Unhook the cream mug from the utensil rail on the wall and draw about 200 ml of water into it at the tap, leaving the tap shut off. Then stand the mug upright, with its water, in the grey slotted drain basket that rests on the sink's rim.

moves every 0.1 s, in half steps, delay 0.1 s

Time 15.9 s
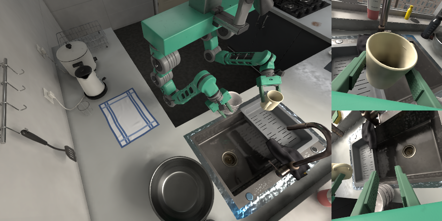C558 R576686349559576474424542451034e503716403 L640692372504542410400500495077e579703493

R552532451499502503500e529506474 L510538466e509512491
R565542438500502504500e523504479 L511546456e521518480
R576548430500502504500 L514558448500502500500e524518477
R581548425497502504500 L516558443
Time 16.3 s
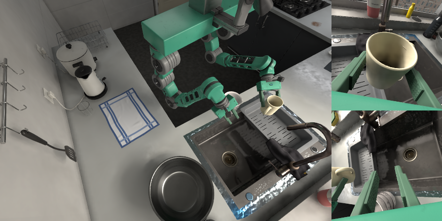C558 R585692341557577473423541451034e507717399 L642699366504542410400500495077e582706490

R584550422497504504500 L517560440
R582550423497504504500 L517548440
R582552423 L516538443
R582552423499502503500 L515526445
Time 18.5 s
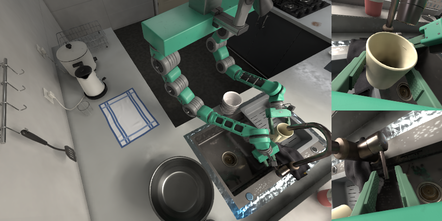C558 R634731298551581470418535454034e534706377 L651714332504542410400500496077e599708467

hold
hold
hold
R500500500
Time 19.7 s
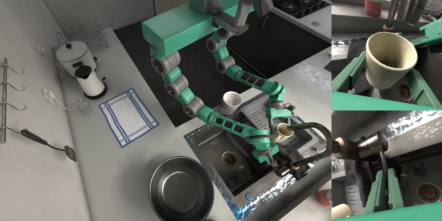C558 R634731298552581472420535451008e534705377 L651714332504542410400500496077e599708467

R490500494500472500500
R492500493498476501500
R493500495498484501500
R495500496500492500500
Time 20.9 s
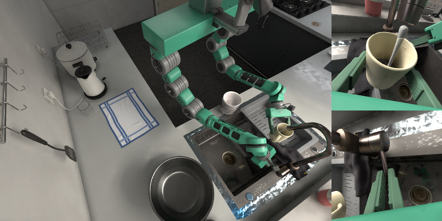C558 R632731297557581483432535436008e532704373 L651714332504542410400500496077e599708467

hold
hold
hold
hold
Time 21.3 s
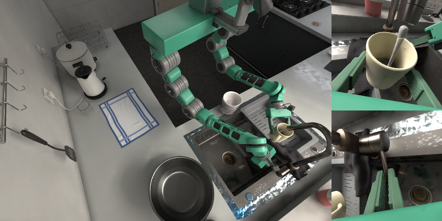C558 R632731297557581483432535436008e532704373 L651715332504542410400500496077e599708467

hold
hold
hold
hold
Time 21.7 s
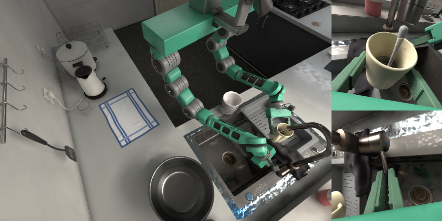C558 R632731297557581483432535436008e532704373 L651715332504542410400500496077e599708467

hold
hold
hold
hold
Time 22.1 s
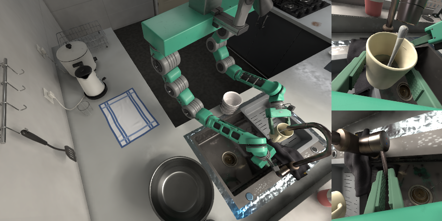C558 R632731296557581483432535436008e532704373 L651715332504542410400500496077e599708467

hold
hold
hold
hold
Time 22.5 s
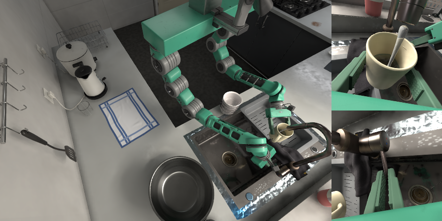C558 R632731296557581483432535436008e532704373 L651715332504543410400500496077e599708467

hold
hold
hold
hold
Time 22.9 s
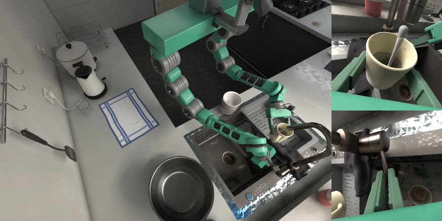C558 R632731296557581483432535436008e532704373 L651715332504543410400500496077e599708467

hold
hold
hold
hold
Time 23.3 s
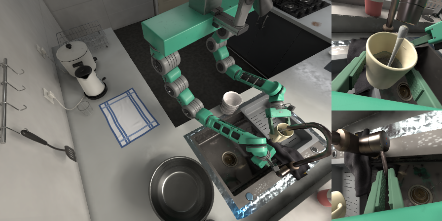C558 R632731296557581483432535436008e532704373 L651715332504543410400500496077e599708467

hold
hold
hold
hold
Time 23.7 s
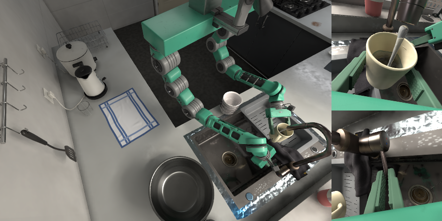C558 R632731296557581483432535436008e532704373 L651715332504543410400500496077e599708467

hold
hold
hold
hold
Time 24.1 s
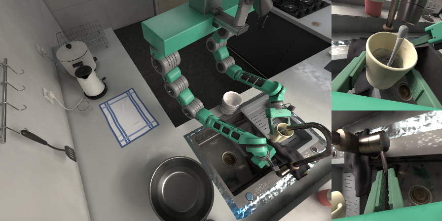C558 R632731296557581483432535436008e532704373 L651715332504543410400500496077e599708467

hold
R499500498
R503500501498514501500
R507500505498528501500
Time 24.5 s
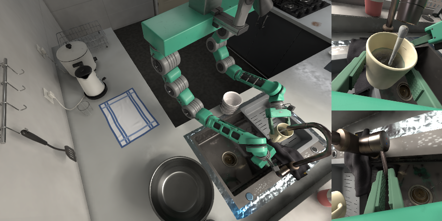C558 R632731296557581483431535436008e532704373 L651715332504543410400500496077e599708467

R513500507500536500500
R513500507502536499500
R513500507502530499500
R512500505500524500500
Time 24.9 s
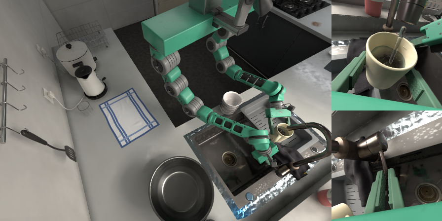C558 R634731298551581470418534454008e533705377 L651715332504543410400500496077e599708467

hold
R505500502502504499500
R505500502502502499500
hold
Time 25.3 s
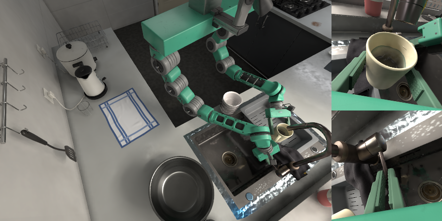C558 R634731298548581466415534460008e534706378 L651715332504543410400500496077e599708467

hold
R508500503502504499500
R508500503502506499500
hold
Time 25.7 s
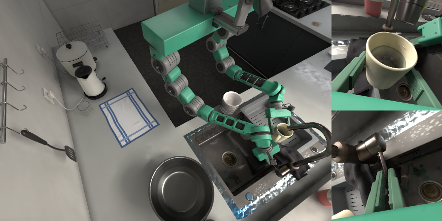C558 R634731298547581465414534462008e535705378 L651715332504543410400500496077e599708467

R509500504
hold
hold
R503500501500500500500
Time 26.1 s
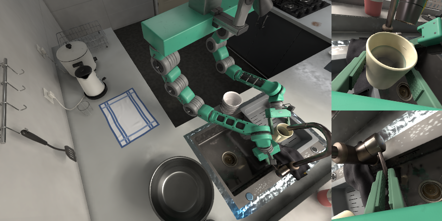C558 R634731298547581465414533462008e535705378 L651715332503543410400500496077e599708467

L503496501
hold
hold
R502500499
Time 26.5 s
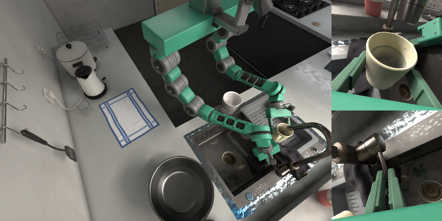C558 R634731298547581464414533462008e535705378 L651715332504543410400500496077e599708467

hold
hold
hold
R500500500500500500525 L509498513498498501500
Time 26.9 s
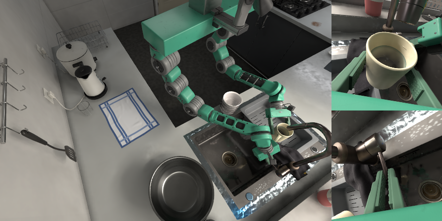C558 R634731298547581465414533462008e535705378 L651715332504543410400500496077e599708467

L521500528498494501500
L533502548500490500500
L544504561500486500500
L552504572499482498500
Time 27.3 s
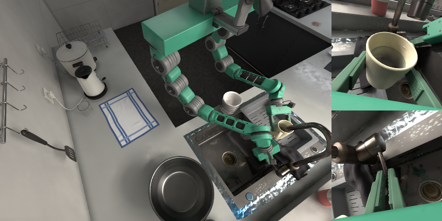C558 R634731298547581465414533462011e535705378 L655715339508543410400499491077e597709470

L556508579497480499500
L556510579498482501500
L553516574500484500500
L544526561500486500500
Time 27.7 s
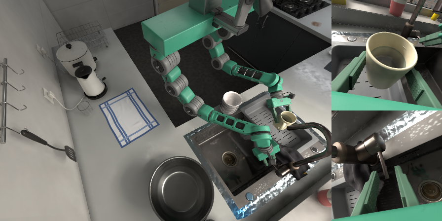C558 R634731298547581465414533462034e535705378 L666717354519542411402499479077e592709478

R500496500 L533536546500488500500
R496482509502502499500 L523548533498492501500
R487464518 L516552523497494499500
R470442529499500498500 L512562514
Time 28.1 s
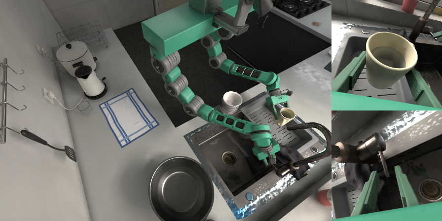C558 R634729299547581465413534463034e534706378 L672725363525542413404499472077e588710482

R449428537497500499500 L505568506500498500500
R430424540497502499500 L501574502
R420428541495502498500 L500572500
R417436540495502498500 L498560501
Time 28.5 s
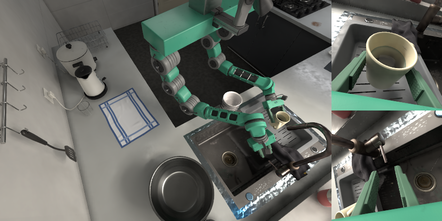C558 R623715306548580463414534463034e530709382 L673739365526542413404499471077e587712483

R420442541493502499500 L500544500
R435452531495502498500 L501530502
R455468521497502499500 L502518499
R478482509 L502514499
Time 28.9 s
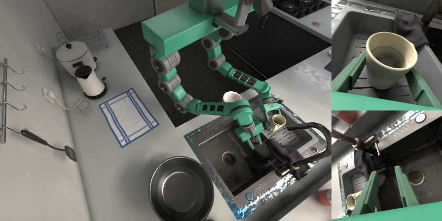C558 R608705313549577458414534463034e521713388 L673748365526542413404499471077e587714483

L502512499
R499498498 L500508500
hold
hold
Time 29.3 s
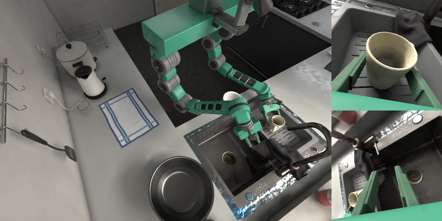C558 R606703314548577458414534463034e520713389 L673750365526542413404499471077e587714483

hold
L500502500502500499525
hold
hold
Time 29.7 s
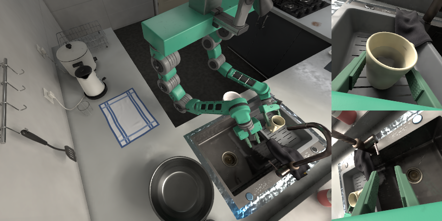C558 R606703314548577458414534463034e520713389 L673750365526542413404500471077e587714483

hold
hold
hold
hold
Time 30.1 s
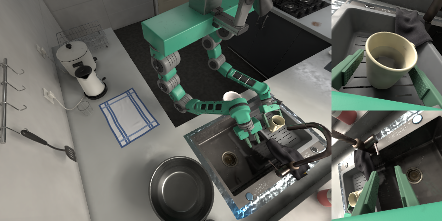C558 R606703314548577458414534463034e520713389 L673750365526542413404500471101e587714483

hold
L499492503
L496476506
L496450513
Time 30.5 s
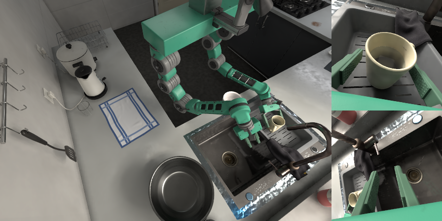C558 R606703314548577458414534463034e520713389 L673749365526542413404500471102e587714483

L493428522
L491414531
L490410541
L488412547
